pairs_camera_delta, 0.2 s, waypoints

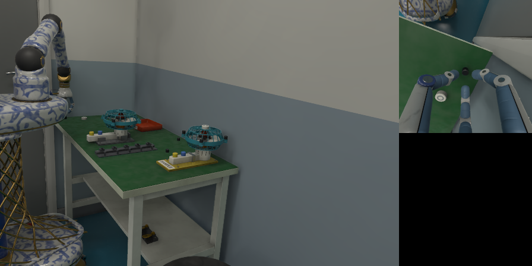R -823 -132 1915, -9 96 27, -43 -28 86, 30, tips 0 -23 146, 20 11 146, -20 11 146. Base. Camera 509, 9 -96 -27

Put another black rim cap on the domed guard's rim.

position x=+0 y=+5 z=+1 rotation rx=+0.0 ry=+0.1 rz=+0.0 grip=-1 thumb thumb_x=+0 thumb_y=+0 thumb_z=+0 index index_x=+0 index_y=+0 index_z=+0 middle middle_x=+0 middle_y=+0 middle_z=+0 | base forward=+0 left=+0 turn_left=+0.0
